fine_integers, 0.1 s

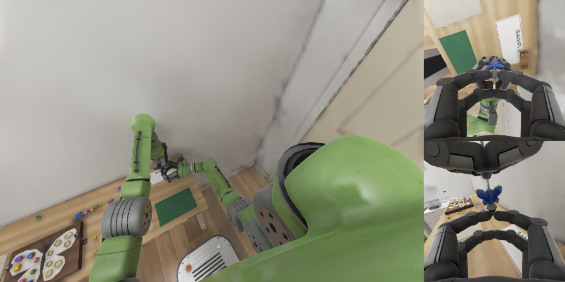R 548 11 112, 40 91 -8, 90 -41 -16, 3, tips 18 -11 131, 18 7 131, -18 6 130, -18 -6 130. L 544 -15 187, -8 -2 -100, 95 -31 -7, 9, tips 18 12 131, 18 -13 131, -18 -6 131, -18 6 131. Base. Camera 101 -39 802, 56 -32 -76, -50 -87 0
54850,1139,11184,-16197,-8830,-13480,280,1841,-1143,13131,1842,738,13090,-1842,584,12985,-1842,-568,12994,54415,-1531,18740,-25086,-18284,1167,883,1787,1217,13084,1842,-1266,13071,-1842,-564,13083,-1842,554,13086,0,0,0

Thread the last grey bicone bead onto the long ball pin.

54852,1140,11195,-16189,-8827,-13484,5,1841,-262,12563,1842,-661,12148,-1842,-509,12342,-1842,618,12268,54367,-1505,18062,-25103,-18291,1170,0,1878,497,12674,1942,202,12080,-1842,684,12330,-1842,-694,12332,6,19,0
